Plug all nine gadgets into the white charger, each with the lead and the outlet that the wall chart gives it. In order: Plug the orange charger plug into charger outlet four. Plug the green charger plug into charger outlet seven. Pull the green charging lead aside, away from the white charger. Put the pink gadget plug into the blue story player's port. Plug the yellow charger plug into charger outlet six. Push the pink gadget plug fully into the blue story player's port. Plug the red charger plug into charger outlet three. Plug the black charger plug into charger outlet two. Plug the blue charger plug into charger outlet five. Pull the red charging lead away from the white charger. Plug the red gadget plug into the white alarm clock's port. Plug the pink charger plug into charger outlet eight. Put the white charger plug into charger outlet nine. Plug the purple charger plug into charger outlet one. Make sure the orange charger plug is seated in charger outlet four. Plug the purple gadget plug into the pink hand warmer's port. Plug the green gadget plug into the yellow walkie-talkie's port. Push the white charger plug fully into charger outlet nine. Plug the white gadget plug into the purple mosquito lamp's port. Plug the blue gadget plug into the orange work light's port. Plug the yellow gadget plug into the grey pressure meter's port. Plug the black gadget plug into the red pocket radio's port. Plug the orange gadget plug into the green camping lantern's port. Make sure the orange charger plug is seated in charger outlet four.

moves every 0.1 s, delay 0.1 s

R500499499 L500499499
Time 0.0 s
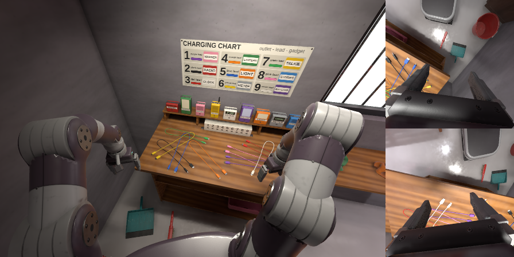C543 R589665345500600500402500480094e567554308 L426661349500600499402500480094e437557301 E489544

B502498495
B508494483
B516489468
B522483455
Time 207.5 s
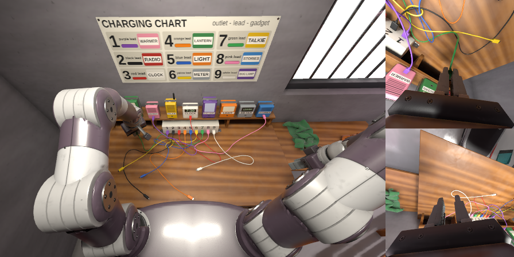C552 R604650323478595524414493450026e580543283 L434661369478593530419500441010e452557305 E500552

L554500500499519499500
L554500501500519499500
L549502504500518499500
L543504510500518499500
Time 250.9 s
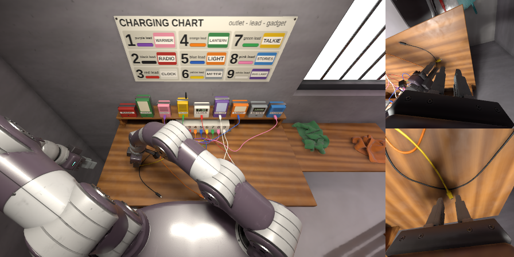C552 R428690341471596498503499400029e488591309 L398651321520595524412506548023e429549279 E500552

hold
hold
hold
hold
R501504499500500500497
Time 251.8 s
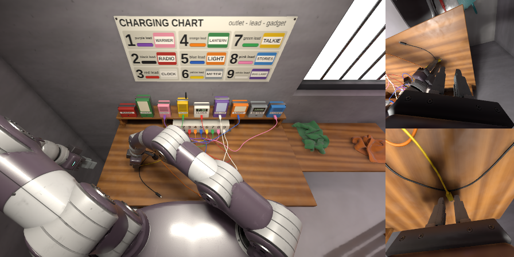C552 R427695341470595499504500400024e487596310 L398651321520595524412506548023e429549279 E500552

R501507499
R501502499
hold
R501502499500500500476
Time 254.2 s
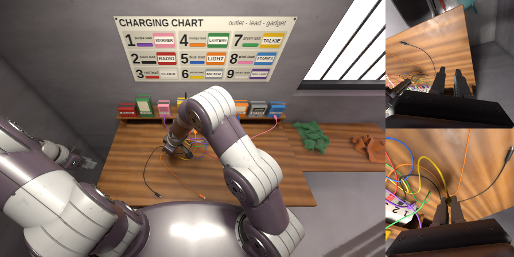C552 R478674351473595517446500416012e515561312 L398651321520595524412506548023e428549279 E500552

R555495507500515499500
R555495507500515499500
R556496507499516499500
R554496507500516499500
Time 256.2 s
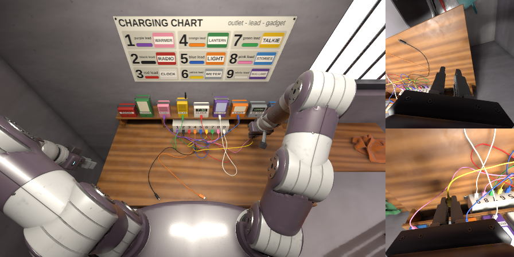C552 R576665369499595531400500499012e565553314 L398651321520595524412506548023e428549279 E500552

hold
hold
hold
hold
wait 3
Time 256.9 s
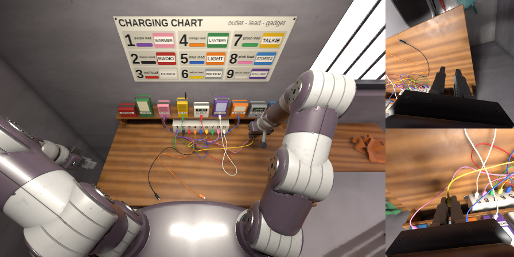C552 R576665370499595531400500499012e565553314 L398651321520595524412506548023e428549279 E500552

R505499504
R510500511
R517501521500501500500
R523501529
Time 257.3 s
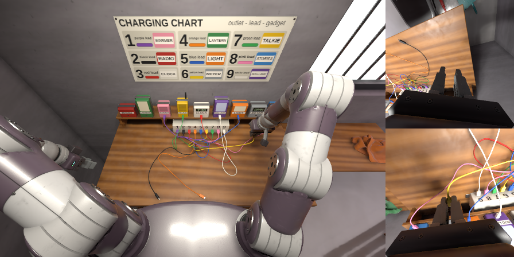C552 R580665375499595530400499499012e567556317 L398651321520595524412506548023e428549279 E500552

R525501533
R525501534501500499500
R520500531
R513500526
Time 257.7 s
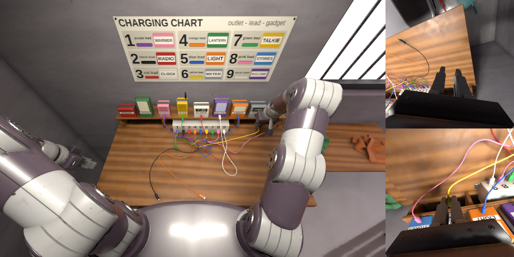C552 R590666390500595530400500499012e572565323 L398651321520595524412506548023e428549279 E500552

R506500518
R501500510
hold
R500499500
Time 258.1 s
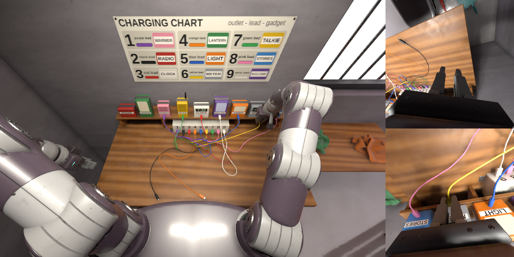C552 R591666395500595531400500499012e573569326 L398651321520595524412506548023e428549279 E500552

hold
hold
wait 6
R500499503501500500500
R500500506502501500500
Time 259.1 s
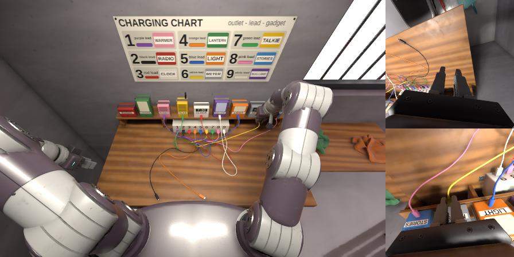C552 R591666396500595531400500499012e573569326 L398651321520595524412506548023e428549279 E500552

R500501509503501500500
R500501510503500500500
R500500509502500500500
R501499508
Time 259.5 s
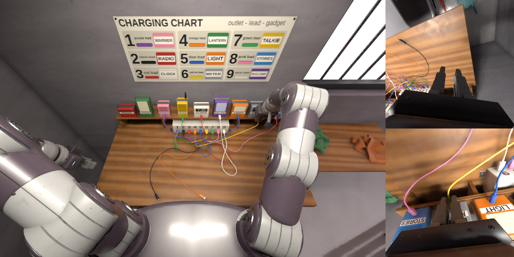C552 R591667400500594534400500500012e573572328 L398651321520595524412506548023e428549279 E500552

R500499507501500500500
R500498507
R500498508
R501497509
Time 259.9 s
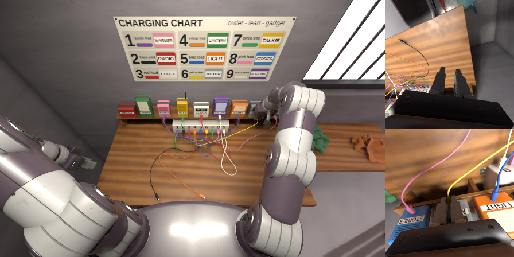C552 R591667403500594533400500500012e573574330 L398650322520595525412506548023e428549280 E500552

hold
hold
hold
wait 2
R501498504
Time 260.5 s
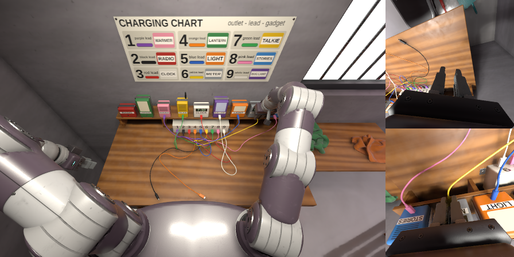C552 R591667403500594533400499500012e573574330 L398650322520595525412506548023e428549280 E500552

R500498501
R500497502500500500500
R500496505498500500500
R500497506503500500500
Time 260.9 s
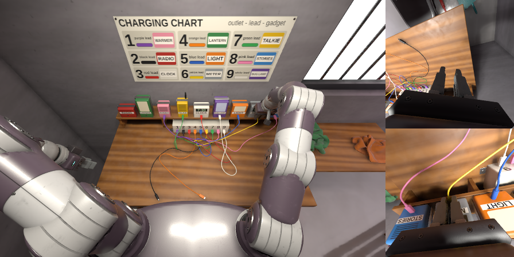C552 R591667403500595531400499500012e572575330 L398650321520595524412506548023e428549279 E500552

R500498505508500499500
R500497505504500499500
R501496505498500500500
R500496504499500500500
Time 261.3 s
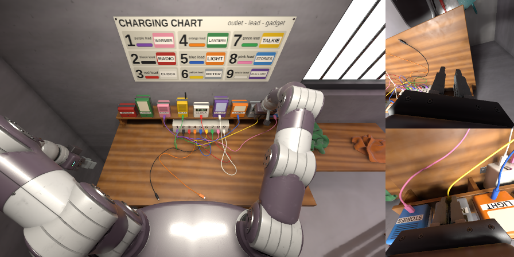C552 R591667403500595532400499500012e572575330 L398650321520595524412506548023e428549279 E500552

hold
hold
hold
R500498501
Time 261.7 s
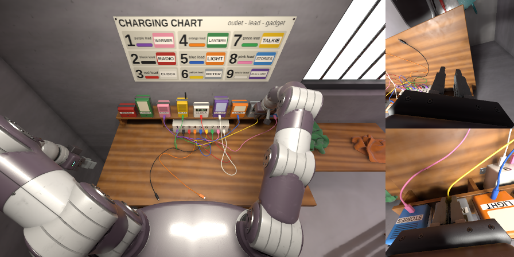C552 R591667403500595532400500500012e572575330 L398650321520595524412506548023e428549279 E500552

R500499498
R500499497
hold
R500499497499500500500
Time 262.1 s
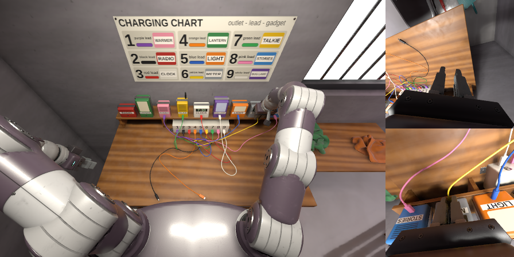C552 R591667403500594534400500500012e572573329 L398651321520595524412506548023e428549279 E500552

hold
hold
R500499498500500500510
hold
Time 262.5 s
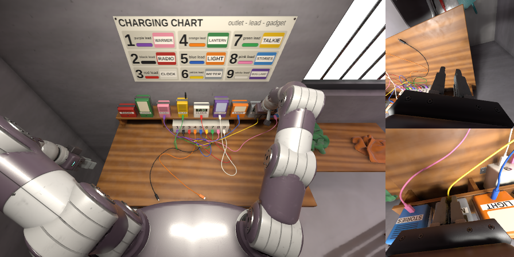C552 R591667403500594534400500500022e572573329 L398651321520595524412506548023e428549278 E500552

hold
hold
hold
hold
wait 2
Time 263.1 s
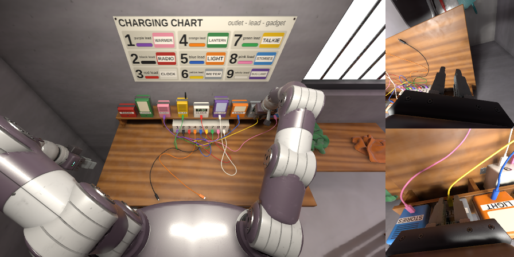C552 R591667403500594534400500500022e572574329 L398651321520595524412506548023e428549279 E500552

hold
hold
R499499499
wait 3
R500495496 L498502500501501502503
